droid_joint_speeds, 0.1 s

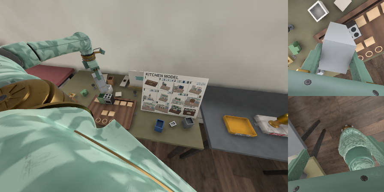R joints 113 93 -111 125 -126 110 -115, 310 -425 303, 0 0 -100, -93 -36 0, 110. L joints 97 100 -102 94 119 -100 9, 289 614 258, -1 0 -100, -27 -96 0, 50. Torso joints 473. Base. Head 39 50. Camera 88 49 665, 49 40 -77, 63 -77 0

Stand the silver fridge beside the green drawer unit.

[0.02, 0.00, 0.02, -0.01, 0.00, 0.05, -0.03, 0.00, 0.32, 0.39, -0.13, 0.00, -0.03, -0.21, -1.86, 0.61, -0.013, 0.000, 0.000, 0.00, 0.00, 0.00]
